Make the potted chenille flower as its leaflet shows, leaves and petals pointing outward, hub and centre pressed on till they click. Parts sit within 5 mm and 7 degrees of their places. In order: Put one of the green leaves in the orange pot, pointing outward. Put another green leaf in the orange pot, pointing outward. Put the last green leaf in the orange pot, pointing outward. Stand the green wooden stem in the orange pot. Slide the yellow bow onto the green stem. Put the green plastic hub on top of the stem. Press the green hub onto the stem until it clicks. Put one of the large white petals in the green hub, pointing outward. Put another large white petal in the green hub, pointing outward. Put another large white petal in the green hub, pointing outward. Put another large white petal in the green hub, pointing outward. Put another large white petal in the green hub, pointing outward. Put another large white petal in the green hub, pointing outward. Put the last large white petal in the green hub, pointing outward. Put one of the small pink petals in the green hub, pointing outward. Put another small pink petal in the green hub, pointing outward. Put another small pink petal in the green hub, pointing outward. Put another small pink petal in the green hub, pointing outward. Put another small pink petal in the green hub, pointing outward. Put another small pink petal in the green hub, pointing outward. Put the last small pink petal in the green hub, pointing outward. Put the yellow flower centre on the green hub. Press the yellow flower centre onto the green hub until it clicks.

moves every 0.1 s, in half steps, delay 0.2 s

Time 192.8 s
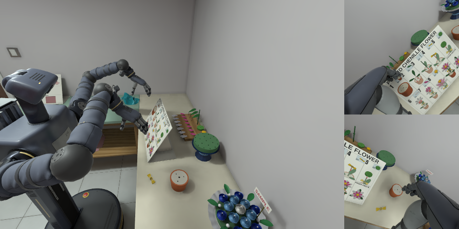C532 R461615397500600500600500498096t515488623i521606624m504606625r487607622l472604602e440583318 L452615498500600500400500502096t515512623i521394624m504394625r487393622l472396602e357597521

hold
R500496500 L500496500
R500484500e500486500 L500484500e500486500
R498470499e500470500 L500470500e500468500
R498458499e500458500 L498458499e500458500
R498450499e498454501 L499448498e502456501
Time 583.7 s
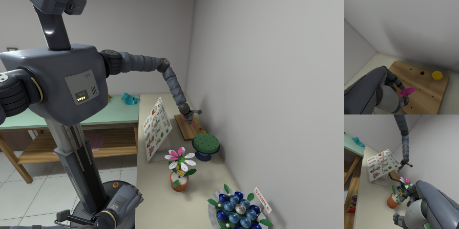C532 R471637323516591539535458583018t515524624i515570625m506544574r490540566l478539559e394561268 L545663487512599506460510409005t515468624i515439625m507456571r490460563l479461557e489564504

L515428448513556513500
L517426450516554514500
L515430450516554514500
L513436446515556512500
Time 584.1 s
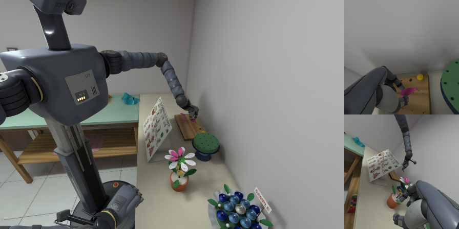C532 R471637323516591539535458583018t515524624i515570625m506544574r490540566l478539559e394561268 L547648474507599508424511436005t515468624i515439625m507457571r490460563l479461557e486557509

L510442443515558509500
Re500500500 L506446441513560507500e498476502
L502452439509560507500e498476500
L500458438507560507500e495482507
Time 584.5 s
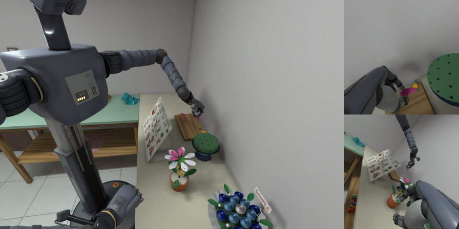C532 R471637323516591539535458583018t515524624i515570625m506544574r490540566l478539559e394561268 L550634463504598518404509474005t515468624i515439625m507457571r490460563l479461557e486552510

L496464438505562506500e494486505
L493468436503562506500
L491472437503562508500t501497499m500500499r500499499l500499499
L491476435503562506500
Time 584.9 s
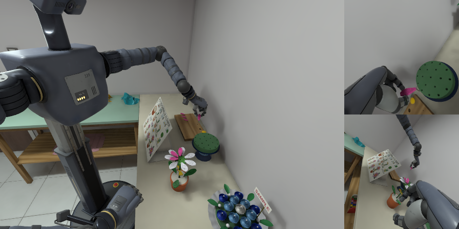C532 R471637323516591539535458583018t515524624i515570625m506544574r490540566l478539559e394561268 L551625451508597522401505514005t515467624i515439625m507457571r490460563l479461557e485548510

L487478435502562504500
L481480436502562504500e511482487
L477482436502562504500e514478480
L476484438502562502500e516480478
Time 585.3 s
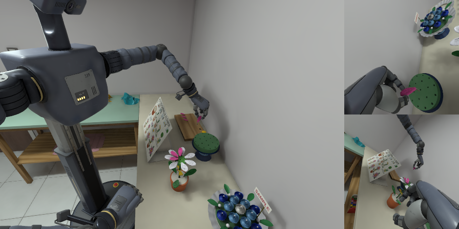C532 R471637323516591539535458583018t515524624i515570625m506544574r490540566l478539559e394561268 L549619437513597519418500558004t516467624i515439625m507456570r490459562l478460556e486545509

L474486438500562502500
L470486439500564502500
L468490439500564500500
L466490439500562500500
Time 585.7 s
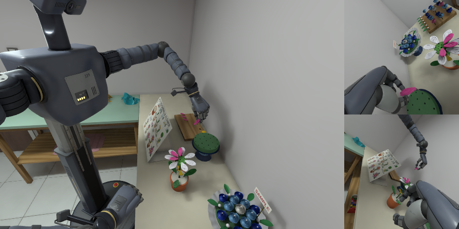C532 R471637323517591539535458583018t515524624i515570625m506544574r490540566l478539559e394561268 L543615421519597512458497591004t516467624i515439625m507456570r490459562l478460556e490541504

L464492439498562500500
L462494440498564502500
L462496442498564502500
L462496440498562502500e529512449
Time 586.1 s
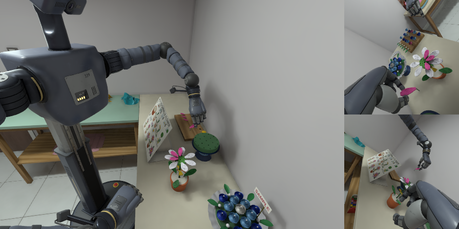C532 R471637323516591539535458583018t515524624i515570625m506544574r490540566l478539559e394561268 L536613407523597502504497600004t516467624i515439625m507456570r490459562l478460556e494542498

L462498442498562502500
L464498443498562502500
L466502445498562504500
L471506449500564504500e528516417
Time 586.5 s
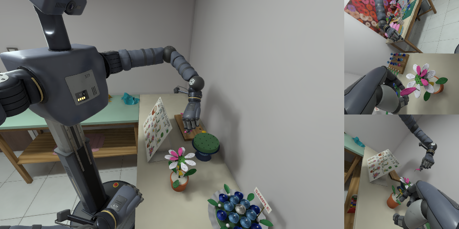C532 R471637323516591539535458583018t515524624i515570625m506544574r490540566l478539559e394562268 L528612394520598491550498587004t516467624i515439625m507456570r490459562l478460556e501546487

L475510450503564506500
L477512452503562506500
L479516454505562506500
L482518458507562505500e506518387
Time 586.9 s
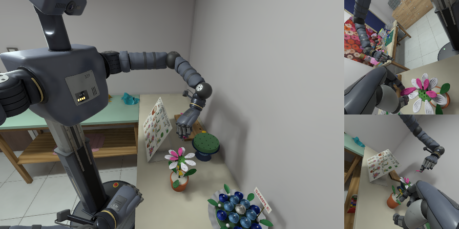C532 R471637323516591539535458584018t515524624i515570625m506544574r490540566l478539559e394562268 L521613382510598484584500554004t516467624i515439625m507456570r490459562l478460556e507550469

L486522461511562505500e496510380
L488526465513562505500
L493532469514560503500
L497536474514554501500
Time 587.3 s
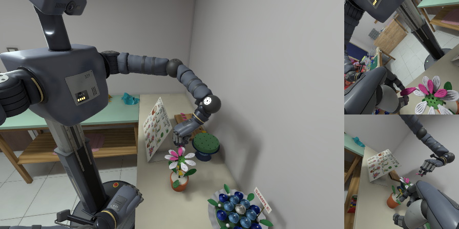C532 R471637323516591539535458584018t515524624i515570625m506544574r490540566l478539559e394561268 L516617373498599487599503510004t516467624i515439625m507456570r490459562l478460556e508554445

L498540484510534499500
L500540496504514500500
L502526504
hold
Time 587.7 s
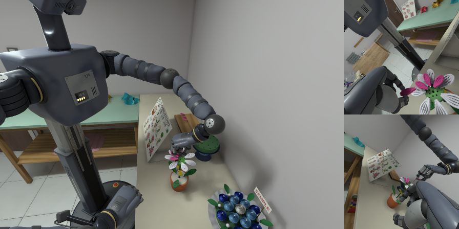C532 R471637323516591539535458583018t515524624i515570625m506544574r490540566l478539559e394561268 L515625367493600498596506473004t516467624i515439625m507456570r490459562l478460556e502560422

hold
L500500500
L500502500
L505516506502498502500
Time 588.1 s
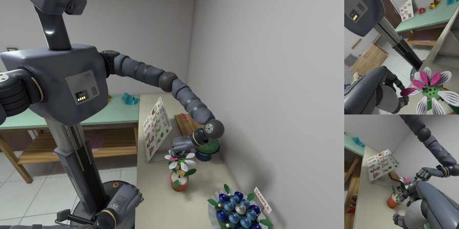C532 R472637323516591539535458584018t515524624i515570625m506544574r490540566l478539559e394561268 L515628368493600498596506472004t516467624i515439625m507456570r490459562l478460556e501562420

L509528513505498506500
L507530511505498506500
L503524506
L502516502
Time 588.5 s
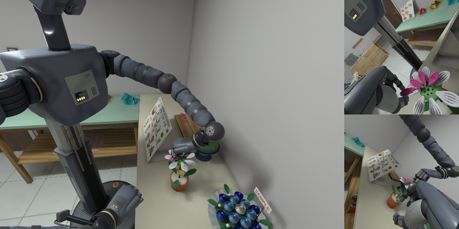C532 R471637323516591539535458583018t515524624i515570625m506544574r490540566l478539559e394561268 L516631369491600500596509473004t516467624i515439625m507456570r490459562l478460556e499565418

L500512500500500500500
L498512500
L500512500
L502510500
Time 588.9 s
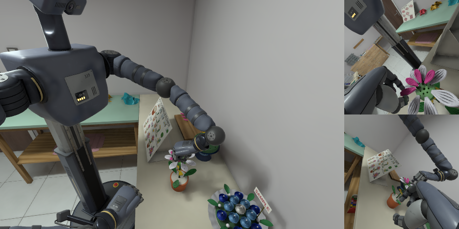C532 R471637323516591539535458583018t515524624i515570625m506544574r490540566l478539559e394561268 L516635369490599501596510473004t516467624i515439625m507456570r490459562l478460556e498568416

L500510500
hold
hold
hold
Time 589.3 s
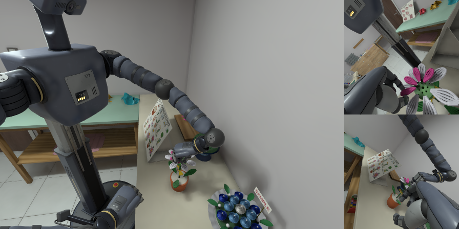C532 R471637323516591539535458583018t515524624i515570625m506544574r490540566l478539559e394561268 L516638369490599501596510473004t516467624i515439625m507456570r490459562l478460556e496570415

L500504500
L500510500
hold
hold
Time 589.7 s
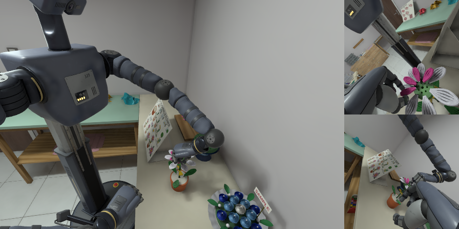C532 R471637323516591539535458583018t515524624i515570625m506544574r490540566l478539559e394561268 L516638369490599501596510473004t516467624i515439625m507456570r490459562l478460556e496570414

hold
Lt500499500i500502500
Lt501500500i500501500
Lt500502500i500498500
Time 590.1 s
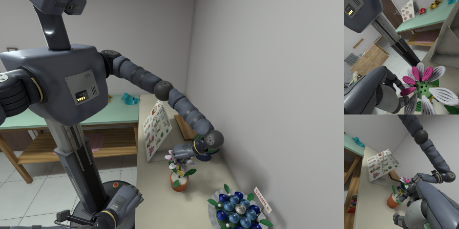C532 R471637323516591539535458583018t515524624i515570625m506544574r490540566l478539559e394561268 L516639369490599501596510473004t516467624i515439625m507456570r490459562l478460556e496571414

Lt500503500i500497500
Lt500503500i500496500
Lt500502500i500496500
L500500502m500500502r500500502l500500501
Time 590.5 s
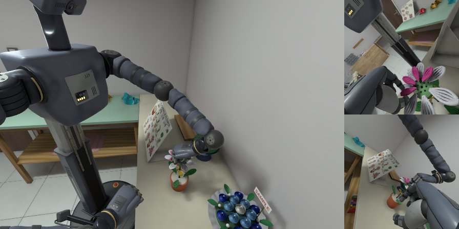C532 R471637323516591539535458583018t515524624i515570625m506544574r490540566l478539559e394561268 L516639369490599501596510473007t516469624i516438626m507456570r490459562l478460556e496571414

Lt499501500l500501502
L500492500m500500502r500500502l501501503
L502478500m500500502r500500502
L502470502500498500500
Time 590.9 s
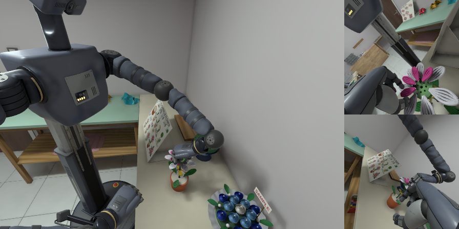C532 R471637323516591539535458583018t515524624i515570625m506544574r490540566l478539559e394561268 L516639369490599501596510473010t516471624i516434626m507457571r490459563l478460557e496571414

L498470504498494500500r500501501
L497478510498484500500
L494486523496468500500m500500501
L491492533496454498500
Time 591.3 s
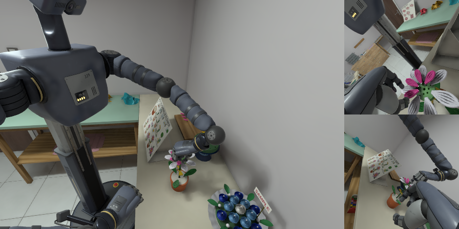C532 R471637323516591539535458583018t515524624i515570625m506544574r490540566l478539559e394561268 L516634370490599500596510475011t515472624i516434626m507457573r490459566l479461559e499567418

L494492543496442496500
L499494546498438496500e521488627
L503496546498436498500e509486622
L507496546500436498500e501488610
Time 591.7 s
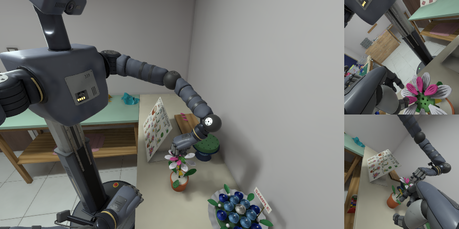C532 R472637323516591539535458583018t515524624i515570625m506544574r490540566l478539559e394562268 L515632376493600495599507507011t515472624i516434626m507457574r490460566l479461559e506566441

L513498545502438496500
L517500547504438496500
L519502548504438498500
L523502548504438500500e480480578
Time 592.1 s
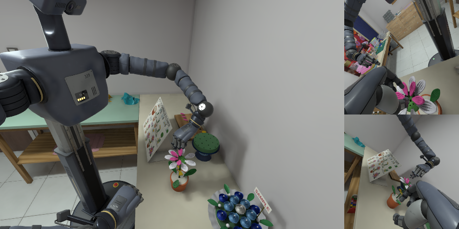C532 R471637323516591539535458583018t515524624i515570625m506544574r490540566l478539559e394562268 L517631386499600493585505552011t515472624i516434626m507457574r490460566l479461559e506563465

L525502548504438500500
L527502547506438499500
L529504547506438501500
L531504547506438501500
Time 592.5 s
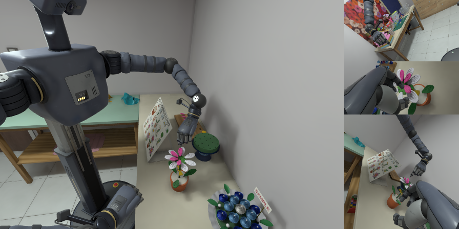C532 R471637323516591539535458583018t515524624i515570625m506544574r490540566l478539559e394562268 L522631396503600497552502585011t515472624i516434626m507457574r490460566l479461559e502559483

L533506551506438503500e480478540
L533506551506438503500e480474538
L533506551506438503500e481476532
L530508553504438504500e481478532
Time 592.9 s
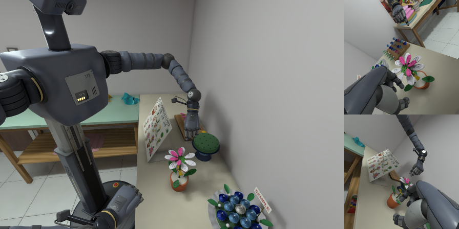C532 R471637323516591539535458583018t515524624i515570625m506544574r490540566l478539559e394561268 L529632407501600503508497600011t515472624i516434626m507457574r490460566l479461559e497555494

L530510553504438502500
L528512555504438502500
L528512557502438504500
L528516559502438504500
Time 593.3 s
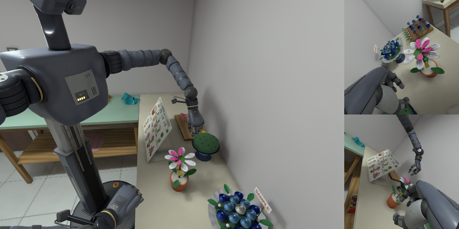C532 R471637323516591539535458583018t515524624i515570625m506544574r490540566l478539559e394561268 L536634419497600506462494592011t515472624i516434626m507457574r490460566l479461559e493551501

L526520562504438502500
L523522564504436500500
L521524564506438499500
L519528566506438499500e493508509
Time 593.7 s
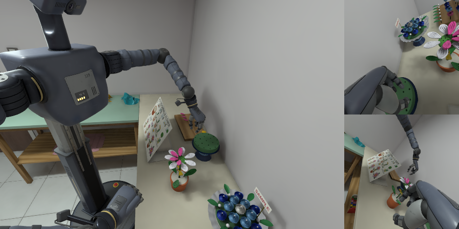C532 R471637323516591539535458583018t515524624i515570625m506544574r490540566l478539559e394561268 L542638432492600505425491565011t515472624i516434626m507457574r490460566l479461559e489551506

L515532571506438499500
L512534573508440499500
L508536576508440499500
L506536576508440497500
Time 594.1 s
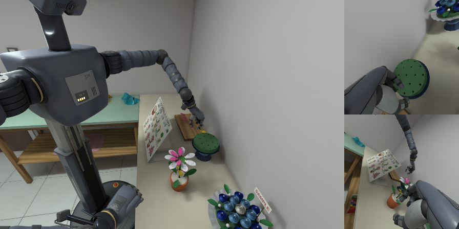C532 R471637323516591539535458583018t515524624i515570625m506544574r490540566l478539559e394562268 L545644447490599505404489524011t515472624i516434626m507457574r490460566l479461559e487554508

L502532574508440497500
L500528574508440497500
L498526575506440497500e504506496
L494524575506440497500
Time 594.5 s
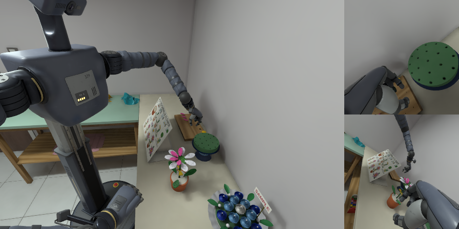C532 R471637323516591539535458583018t515524624i515570625m506544574r490540566l478539559e394562268 L547652463489599506403490478011t515472624i516434626m507457574r490460566l479461559e486557509

L494520575506440497500
L492518575506440497500
L489516573506440497500
L487514574506440497500
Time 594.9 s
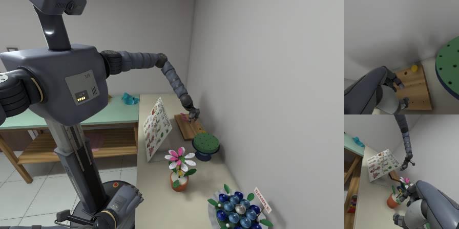C532 R471637323516591539535458583018t515524624i515570625m506544574r490540566l478539559e394562268 L546657480488599504422494437011t515472624i516434626m507457574r490460566l479461559e486559509

L486512574508440495500
L486510574508440495500e507506491
L484510576508440497500
L484510578508440495500
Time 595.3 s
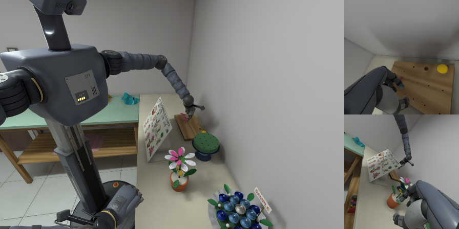C532 R471637323516591539535458583018t515524624i515570625m506544574r490540566l478539559e394562268 L543660496489599503458499409011t515472624i516434626m507457574r490460566l479461559e486562509

L484514580507442493500
L485518586507450489500
L485526592506464483500
L488534576506482483500
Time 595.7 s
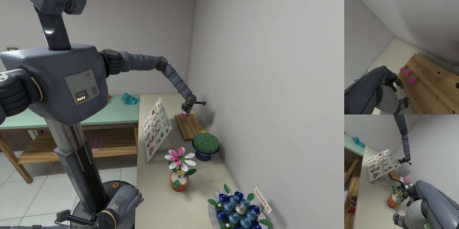C532 R471637323516591539535458583018t515524624i515570625m506544574r490540566l478539559e394561268 L540662511491600504497504400011t515472624i516434626m507457574r490460566l479461559e486564507

L494544543505500487500
L499538514501508492500
L500518502
hold
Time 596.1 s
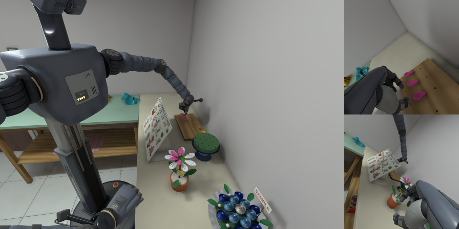C532 R471637323516591539535458583018t515524624i515570625m506544574r490540566l478539559e394561268 L538669528501600507520507402011t515472624i516434626m507457574r490460566l479461559e484568508

hold
hold
L502522502t500504501i499497500
L502544504500498502500e515530470
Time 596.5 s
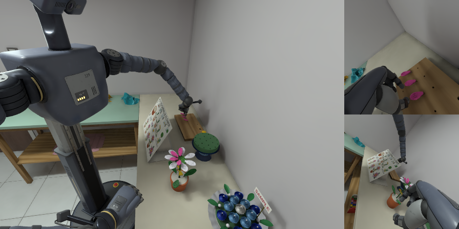C532 R471637323516591539535458583018t515524624i515570625m506544574r490540566l478539559e394561268 L538673529503600507517506402011t515472624i516434626m507457574r490460566l479461559e484570508

L502550502t500503500e518536464
L504544502
L500536502
L500526502
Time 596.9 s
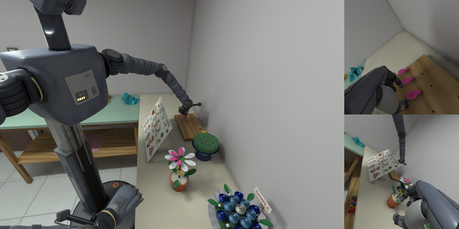C532 R471637323516591539535458583018t515524624i515570625m506544574r490540566l478539559e394561268 L538680530502600507518507402016t515475625i515431626m507457574r490460566l479461559e487575503

L498512500
L500504500
hold
L500500500
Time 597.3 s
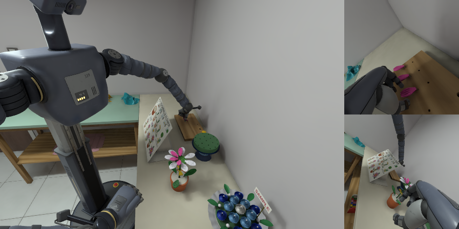C532 R471637323516591539535458583018t515524624i515570625m506544574r490540566l478539559e394561268 L538686530502600507518507402016t515475624i515431626m507457574r490460566l479461559e488580499

Lt500496500i500505500
Lt500495500i500506500
Lt500495500i500506500
Lt500496500i501507500
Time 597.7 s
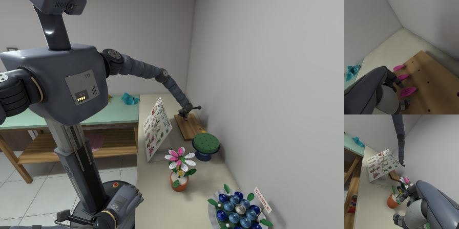C532 R471637323516591539535458583018t515524624i515570625m506544574r490540566l478539559e394561268 L538686530502600507518507402014t515473624i515433626m507457574r490460566l479461559e488580499

Lt500496500i501506500
Lt500499500i500503499
Lt500498499i500504498m499500499r500500499l500500499
Lm500500498r500500498
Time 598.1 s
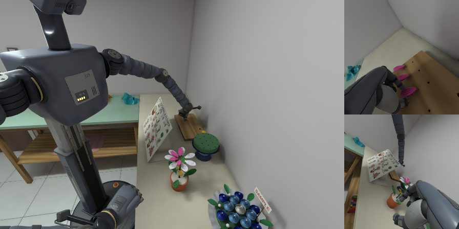C532 R471637323516591539535458583018t515524624i515570625m506544574r490540566l478539559e394561268 L538686530502600507518507402007t515470625i515439626m507457574r490460566l479461559e488580499

Lt501495499i501504499m500500497l500500498
Lm500500497r500499498
hold
hold
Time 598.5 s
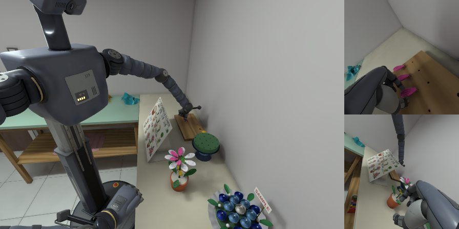C532 R471637323516591539535458583018t515524624i515570625m506544574r490540566l478539559e394561268 L538686530502600507518507402007t515470624i516440625m507456572r490460564l479461558e488580499

hold
L500492500
L500482500
L500478500
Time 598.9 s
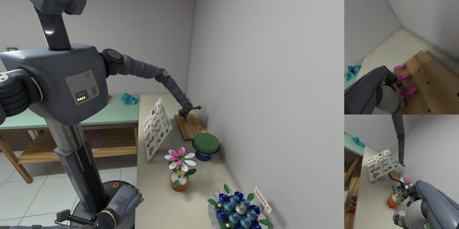C532 R471637323516591539535458583018t515524624i515570625m506544574r490540566l478539559e394561268 L538686530502600507518507402006t515469624i516440625m506456571r490459563l479461557e488580499

L500476496
L505472485498502500500
L507466471498504500500
L513452452500510500500
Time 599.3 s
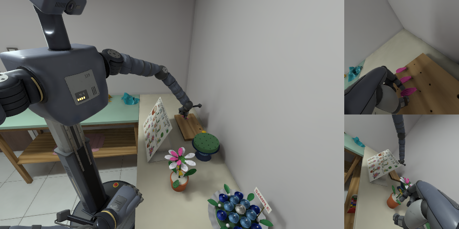C532 R471637323516591539535458583018t515524624i515570625m506544574r490540566l478539559e394561268 L538682530502600507518507402005t515469624i516440625m506456571r490459563l479461557e487577502

L518440436500516498500
L520434424500524498500e500456516
L520436418500530498500e503460510
L521442413500536498500
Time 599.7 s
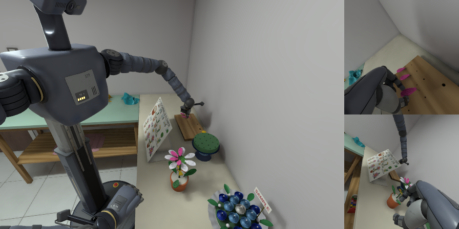C532 R472637323516591539535458583018t515524624i515570625m506544574r490540566l478539559e394561268 L541672520504600506511506401005t515469624i516440625m506456571r490459563l479461557e486569506

L521446411500540498500
L523452409500546498500
L521456409502550498500
L519460410502552498500
